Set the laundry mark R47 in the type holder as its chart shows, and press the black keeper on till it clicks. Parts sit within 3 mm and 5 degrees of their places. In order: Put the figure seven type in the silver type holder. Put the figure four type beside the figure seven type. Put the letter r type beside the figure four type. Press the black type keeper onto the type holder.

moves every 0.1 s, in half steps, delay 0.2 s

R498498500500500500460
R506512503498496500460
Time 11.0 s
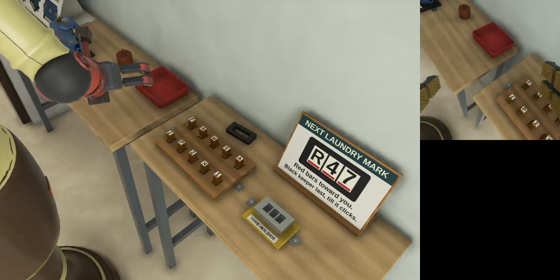C547 R447631417504564577599485507132e378506372

R521532509494490501460
R539556517490482501500
R551572522488474502500
R555582523486466502460
R555582523484460504460
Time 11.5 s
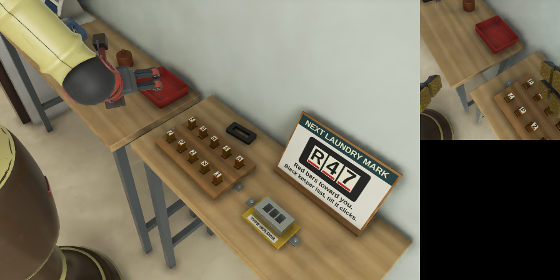C547 R452639419496567574598487517126e388509373

R552582525486458504460
R552582525489456506460
R547584522493460505460
R543586521495464507460
R530578514497474504460
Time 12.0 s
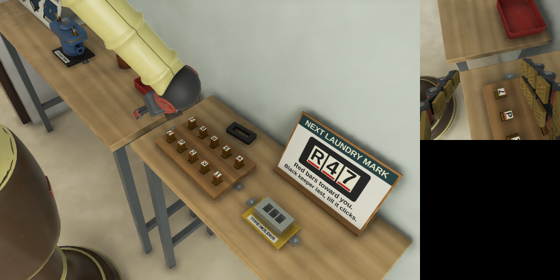C547 R467661425467574559585496553082e419526379

R517566510498484502460
R506540503500492500500
R498518500
R498500500
hold
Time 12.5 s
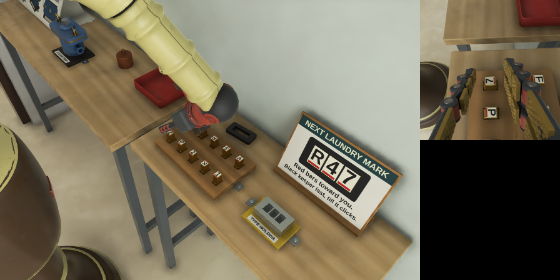C547 R473678428454573551574500567036e438545385

hold
hold
hold
R496494501
hold
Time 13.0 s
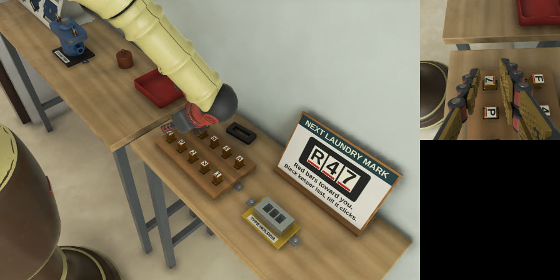C547 R473678428454573551574500567028e438545385

hold
hold
R498500500
R498516500
R496532499
R496538499
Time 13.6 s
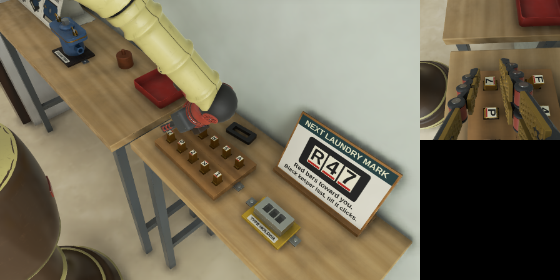C547 R473678428455573551574500567028e438545385

R498528498500502500481
R498516500
R498506500
R498500500
hold
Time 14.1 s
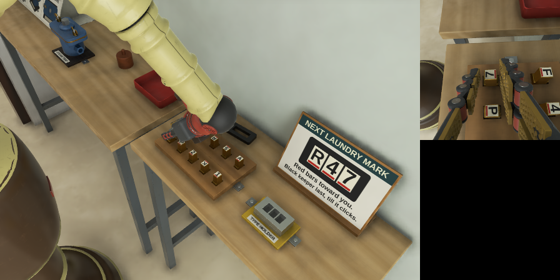C547 R473685428454573551575500567028e441550385

hold
hold
hold
hold
hold
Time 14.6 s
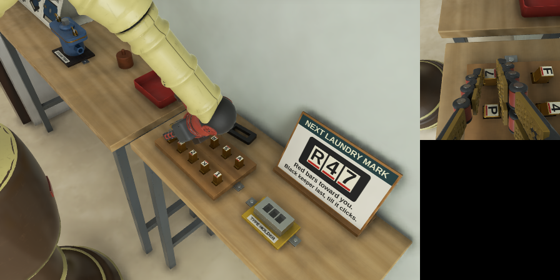C547 R473686428455573551575500566018e441550385

R496472501
R498446500500498498500
R507428493500490488500
R514430484501480480500
R529442472502468469500
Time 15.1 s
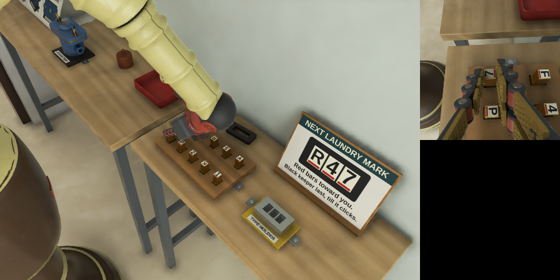C547 R473681428455573551575500567017e439547385

R541460462501460464500
R551476455500452458500
R552486451500444454500
R552490451498438452500
R550494451494436454500
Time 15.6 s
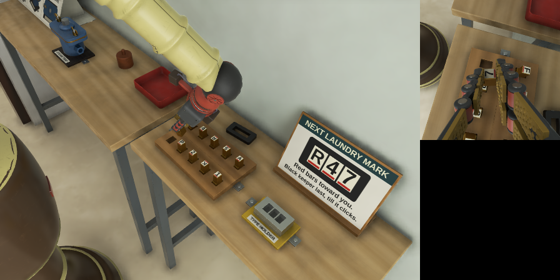C547 R481670420463584541551481584017e432537384

R549496455490436457500
R547496458489434459500
R545496458487432463500
R543496458483430466500
R543496460480430468500
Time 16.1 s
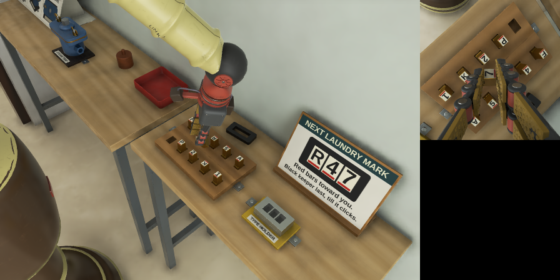C547 R494669408480596521490476597017e428533384

R543496460478430471500
R543496460476428473500
R543496460473428477500
R541494460469430480500
R541494460466430484500
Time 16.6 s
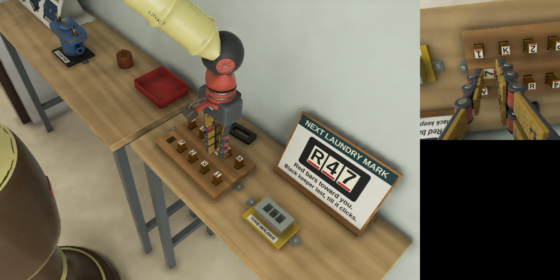C547 R506669398500600500432500574017e425532386

R543494458464430487500
R545496458462432489500
R547496458459434493500
R547496456455434496500
R548494453453436498500
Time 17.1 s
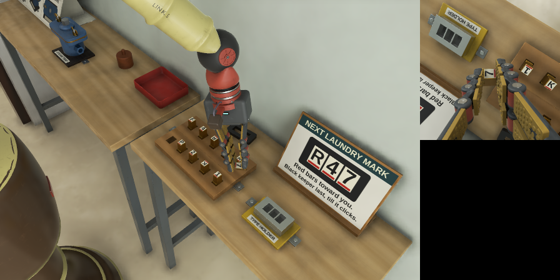C547 R516668388517596480406522525017e425533388

R550496451452438500500
R552496451452444502500
R552502451454450504500
R550510453458458505500
R543522456465466507500
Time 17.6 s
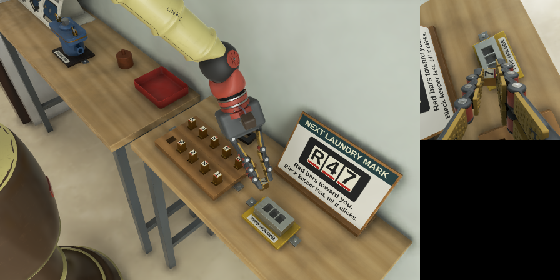C547 R530668375536583458411517458017e429538390

R529534472476478503500
R512540486488488500500
R499528496
R496510501
hold
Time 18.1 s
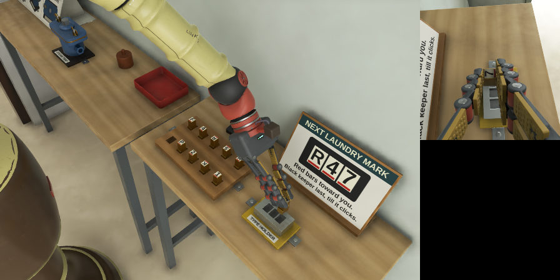C547 R540675366545573449425500434017e436548390

hold
hold
R496498499
R493496495
R491496491
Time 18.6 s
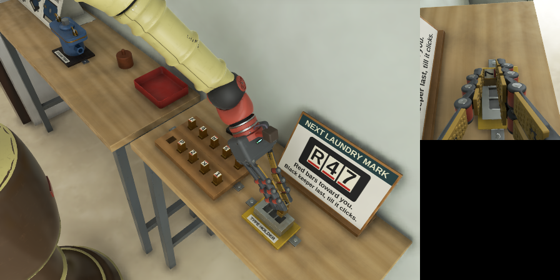C547 R540677366545573449425500434017e437549390

R491496489
R491500491
R495504495
R496508499
R498510500
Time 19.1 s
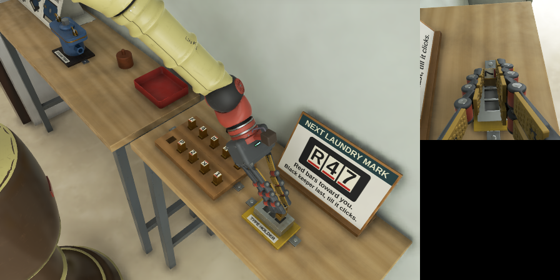C547 R539677365546573449425500434017e436548389

R496508503
R496506503
R496508501
R496510499
R496508499
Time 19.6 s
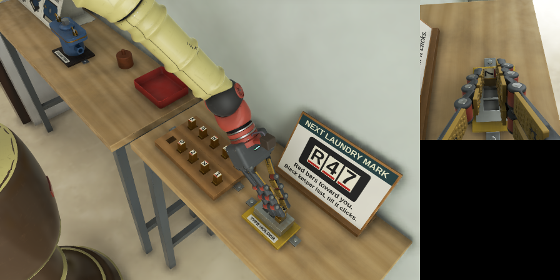C547 R539680364546573449425501434017e438550389

R496506501
R496506501
R496504501
R496502501
hold
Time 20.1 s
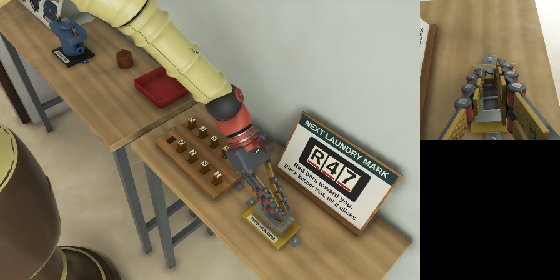C547 R539683364546573449425501434017e439552389

hold
R496496499500500502511
R496494499
hold
hold
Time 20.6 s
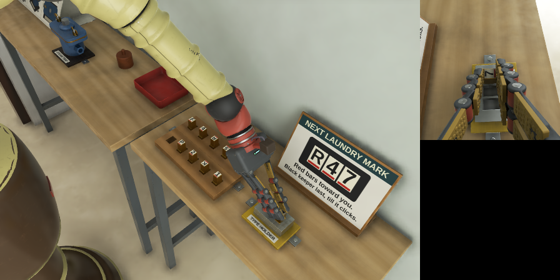C547 R539683364545573449425500434017e439553389

hold
hold
hold
hold
hold
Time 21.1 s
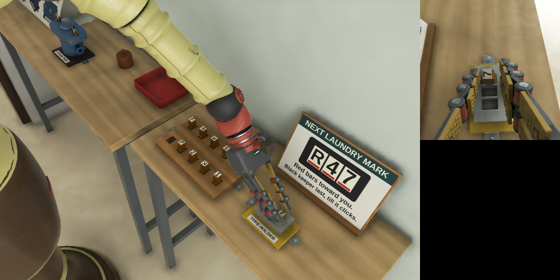C547 R539683364545573449425500434028e439552389

hold
hold
hold
R496494501
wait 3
R493466505
R486436514
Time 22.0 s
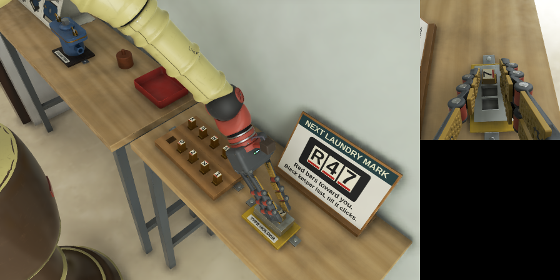C547 R539683364545573449425500434028e439552389

R469424542500500498500
R449442569
R439468591
R436484599
R435498601
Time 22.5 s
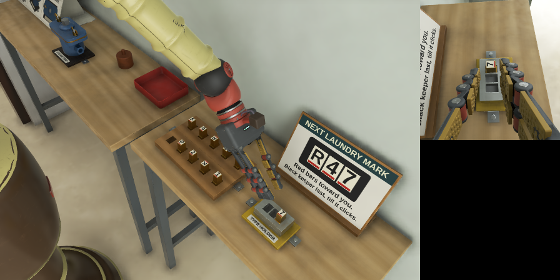C547 R532670374546573449425500433028e431543392

R432500600
R432500600500500500500
R430500600
R432498600
R432498600500500500500
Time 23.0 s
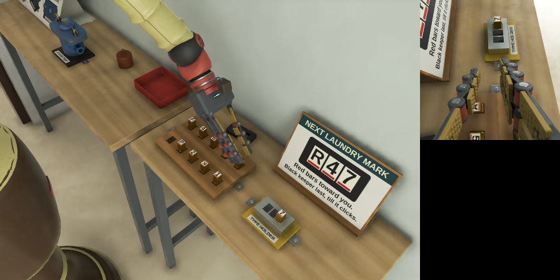C547 R516670398546572449425500433028e423539405

R432500600
R432504600
R436510597
R439518589
R454532567
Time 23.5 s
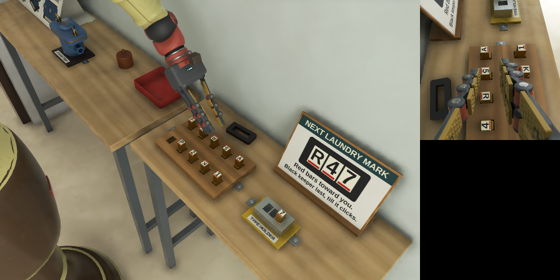C547 R500670424547572448426500433028e414538419

R471540542
R486532516
hold
hold
R498496498
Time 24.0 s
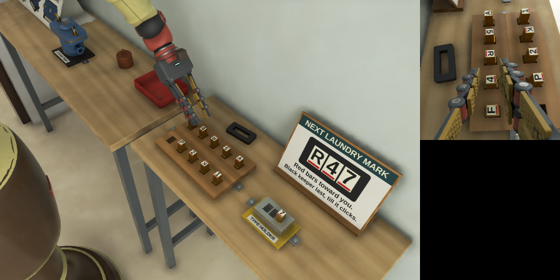C547 R492677436546572448425500434028e412543429

hold
R500508498
R499526494
R499538492
R501534494500498500500
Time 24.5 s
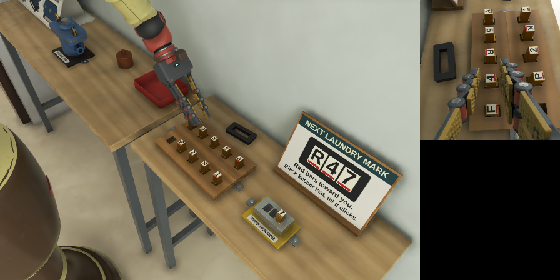C547 R492679436546572448425500433028e412544429

R501522496500498500481
R499512496
R498504498
hold
hold
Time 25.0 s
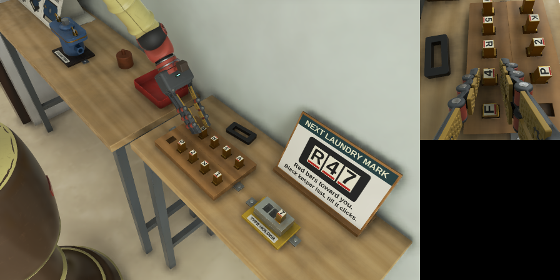C547 R492686436546572448426500433028e414549431

hold
hold
hold
hold
hold
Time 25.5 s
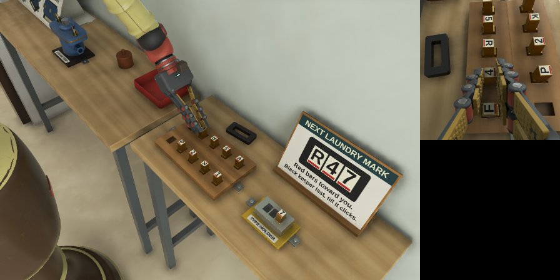C547 R492686436547572448426500433017e414549431

R499496496
R501498494
hold
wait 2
R499474496
R501450494
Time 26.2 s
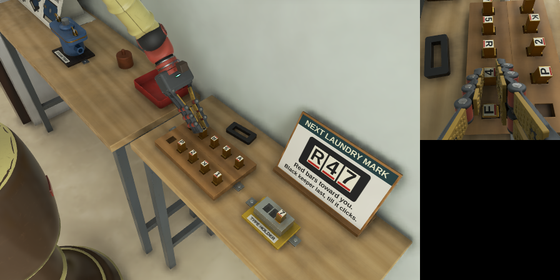C547 R492686435547572449426500433017e415549431

R510424481
R517420463
R537434441
R550458421
R558482408
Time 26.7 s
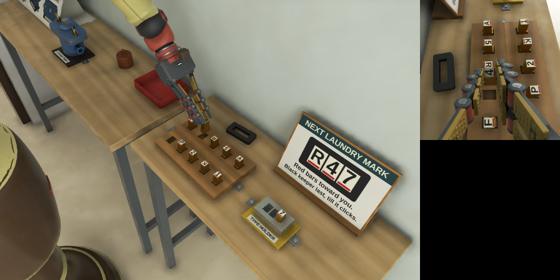C547 R495672431547572449426500433017e411540425

R560490407
R558494408
R556494408
R556494406
R558496406
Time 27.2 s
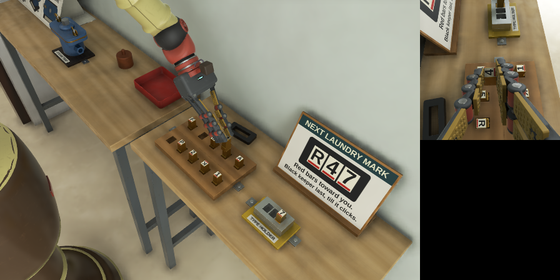C547 R509669409546573449426500433017e417537413

R558496406
R558496408
R558496408
R557500410
R553512414
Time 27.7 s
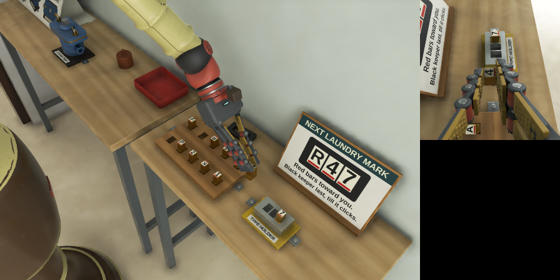C547 R524669386546573449426500433017e425539401

R547524427
R528536454
R512538480498500498500
R500526498
hold
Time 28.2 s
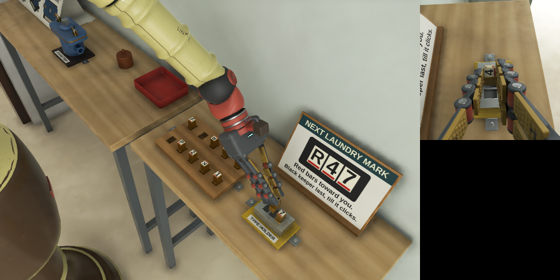C547 R536675368546573449426500433017e433545391

hold
hold
hold
hold
R496496503
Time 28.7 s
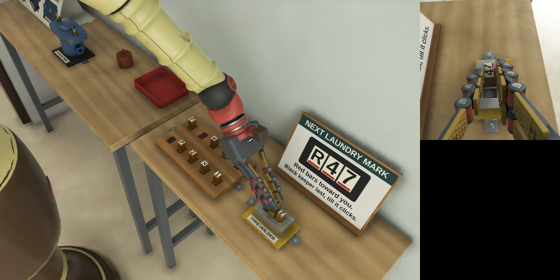C547 R536678368546572448426499433017e435548391

R497494504
R497494504
hold
hold
hold
R496498501
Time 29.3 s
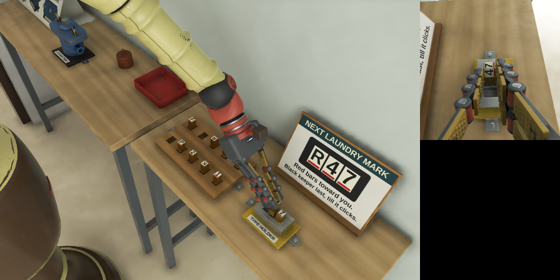C547 R536678369546572448426499433017e435548391

R498502500498500498500
R498506500497500496500
R498508500
R496508501
R496508501
R496510501
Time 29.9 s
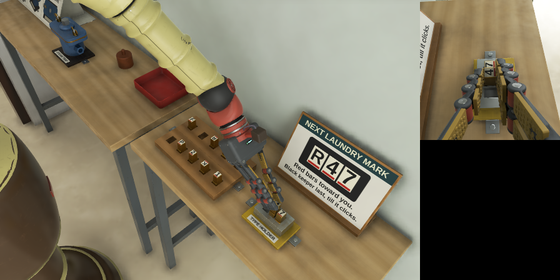C547 R536680369547571448426500433017e436550392

R498510500
R498508500
R498504500
R496502501
R496502501
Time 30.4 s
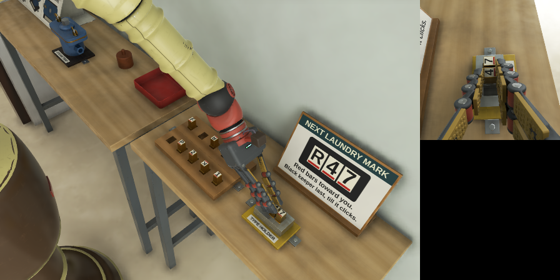C547 R536683368547571448426500433017e437552392

R496504501
hold
hold
R498500500502498502511
R498496500
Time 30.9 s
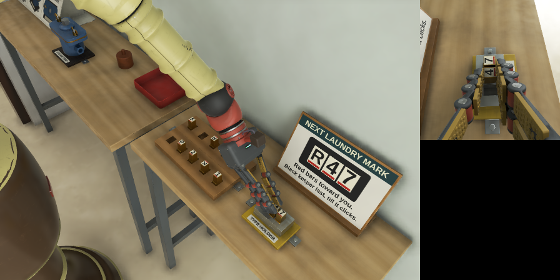C547 R536683369547571447426500433017e437553392

Re513500504
R496496501
hold
hold
hold
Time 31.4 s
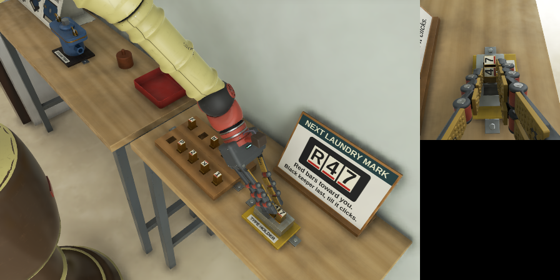C547 R536683369547572448426500432022e437552392

hold
hold
R495468505500502498500
R489440509504504497500
R486432518516514496500
R479452525528526496500
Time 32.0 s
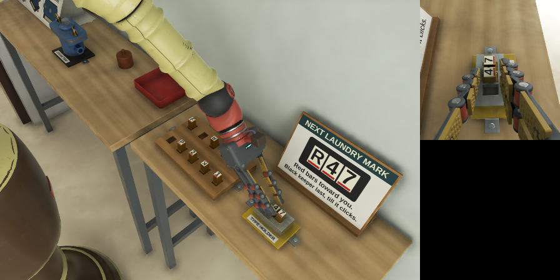C547 R535682369547571448426500433028e437551392

R478472533540538495500
R477482541546546494500
R473490544548554496500
R470494546550558497500
R472496544550562499500
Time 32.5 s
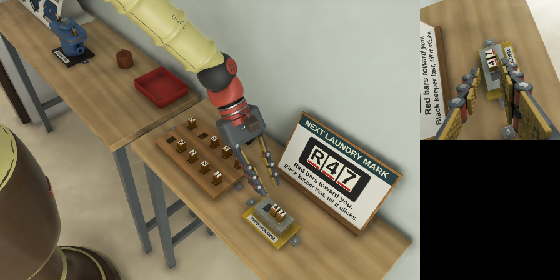C547 R531671375539581457413518455028e431540391

R473498542549564502500
R475500540545568504500
R475500540541568509500
R475500540540570513500
R475500540538570515500
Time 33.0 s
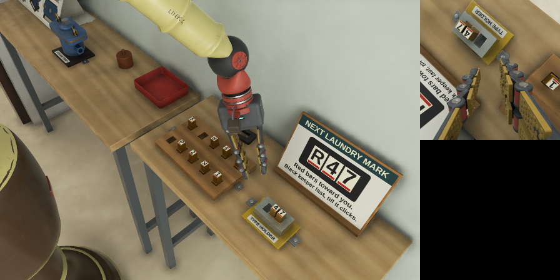C547 R525671386522595476405526515028e430537389

R475500538535572518500
R477498537531572520500
R477498537527572525500
R475500538526572529500
R475500538522572531500
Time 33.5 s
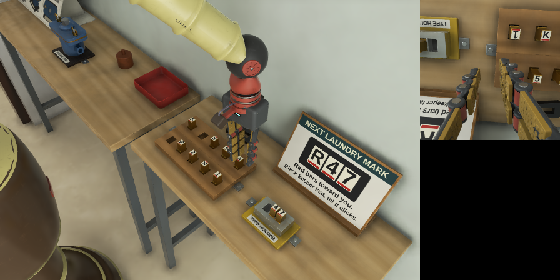C547 R520671396501600498431502573028e434539386

R475498540519570534500
R473498540517570538500
R473500540513568541500
R473500540510568543500
R473502544508566545500
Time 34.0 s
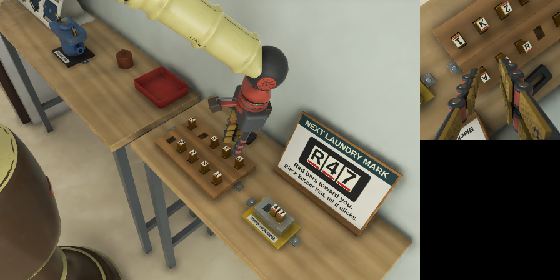C547 R514671405481596521489477597028e440545383

R472504546506562548500
R470506546503558550500
R472510544500552548500
R473518540500544544500
R480526531499534536500
